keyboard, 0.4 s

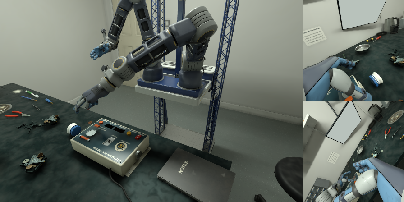R -281 163 889, 41 -17 -89, -80 41 -45, 81, tips 13 -10 103, 18 89 104, 3 90 105, -11 90 102. L -275 326 577, -49 85 22, 58 13 80, 78, tips 13 6 105, 20 -85 106, 5 -85 106, -9 -34 55. Camera 1338, -2 48 88, 100 3 0

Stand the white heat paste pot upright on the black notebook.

R> s1 L> a44 f48 w2 k3 q5 x1
